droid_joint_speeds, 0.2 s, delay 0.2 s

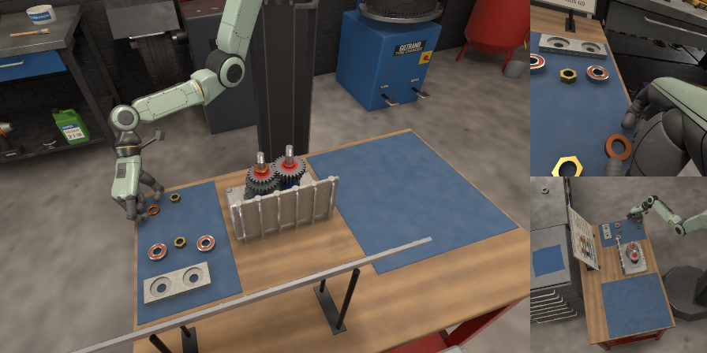R joints 36 23 70 33 -70 -33, 635 -235 9, -1 28 -96, 100 -4 -2, 28, tips 22 23 128, 22 89 131, 8 52 89, -13 49 80. Torso joints 678. Base. Camera 1082 241 666, -68 -20 -70, -23 97 -6

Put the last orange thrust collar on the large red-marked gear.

[0.00, 0.01, -0.03, 0.00, 0.02, -0.01, 0.76, -0.003, 0.006, -0.002, 0.000, 0.000, 0.000, 0.000, 0.000, 0.000, 0.000, 0.000, 0.000, 0.000, 0.000, 0.000, 0.00]
